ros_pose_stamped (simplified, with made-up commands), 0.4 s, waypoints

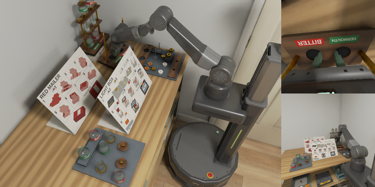R 787 -174 38, 28 -6 -96, 22 98 0, 38. Base. Camera 162 1042 1165, 22 -61 -76, -94 -34 0
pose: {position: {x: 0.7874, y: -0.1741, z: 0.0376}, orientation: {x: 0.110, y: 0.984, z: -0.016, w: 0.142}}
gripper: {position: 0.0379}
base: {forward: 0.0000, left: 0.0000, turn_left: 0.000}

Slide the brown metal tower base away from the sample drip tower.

pose: {position: {x: 0.7653, y: -0.1690, z: 0.0377}, orientation: {x: 0.110, y: 0.985, z: -0.015, w: 0.132}}
gripper: {position: 0.0000}
base: {forward: 0.0001, left: 0.0000, turn_left: 0.000}
